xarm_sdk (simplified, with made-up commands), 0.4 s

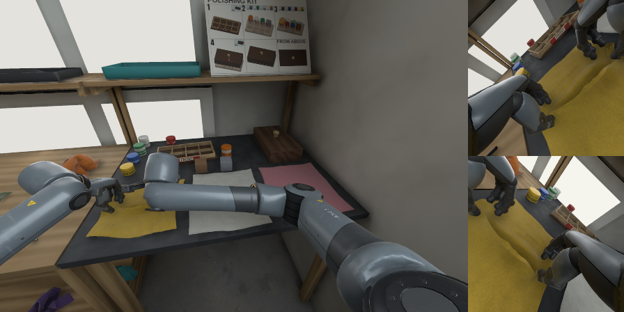R 624 -19 16, 1 1 -100, 100 -9 1, 29, tips 18 29 122, 25 68 124, 6 82 124, -15 69 121. L 670 148 16, 1 -1 -100, -91 42 -1, 28, tips 17 -27 122, 25 -66 124, 6 -76 124, -15 -69 121. Base. Head -25 32. Camera 130 -38 462, 77 -36 -53, -42 -91 0
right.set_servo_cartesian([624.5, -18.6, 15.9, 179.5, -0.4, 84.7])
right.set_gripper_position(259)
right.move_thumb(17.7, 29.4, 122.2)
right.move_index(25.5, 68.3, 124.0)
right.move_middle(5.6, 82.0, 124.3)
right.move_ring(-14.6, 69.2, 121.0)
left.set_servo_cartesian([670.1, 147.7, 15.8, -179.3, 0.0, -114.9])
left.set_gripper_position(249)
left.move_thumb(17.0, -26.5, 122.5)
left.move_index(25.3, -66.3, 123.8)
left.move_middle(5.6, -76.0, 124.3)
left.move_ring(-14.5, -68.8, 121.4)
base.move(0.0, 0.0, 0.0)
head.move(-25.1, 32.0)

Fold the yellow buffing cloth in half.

right.set_servo_cartesian([622.9, -19.2, 9.1, 180.6, -0.3, 84.5])
right.set_gripper_position(118)
right.move_thumb(17.6, 30.7, 121.9)
right.move_index(25.5, 66.4, 124.1)
right.move_middle(5.6, 73.0, 124.3)
right.move_ring(-14.7, 69.0, 121.0)
left.set_servo_cartesian([669.9, 149.0, 10.1, -179.8, -0.2, -114.8])
left.set_gripper_position(84)
left.move_thumb(17.9, -33.3, 121.9)
left.move_index(25.2, -63.7, 123.9)
left.move_middle(5.6, -69.5, 123.5)
left.move_ring(-14.4, -64.1, 120.5)
base.move(-0.1, 0.0, 0.0)
